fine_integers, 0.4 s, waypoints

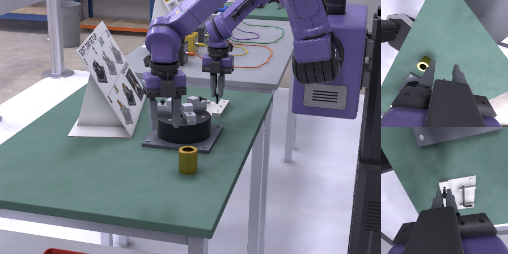R 400 -143 80, 0 0 -100, 100 3 0, 12. L 405 398 173, 0 0 -100, 86 51 0, 44. Base. Camera -28 1742 708, 25 -90 -36, -96 -27 1
39977,-14316,8012,21888,22482,-3,1231,40471,39819,17332,15513,27312,50,4381,0,0,0

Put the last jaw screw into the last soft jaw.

40823,-475,18634,18566,25347,-91,36,40483,39895,17295,15511,27308,45,4381,11,0,-2
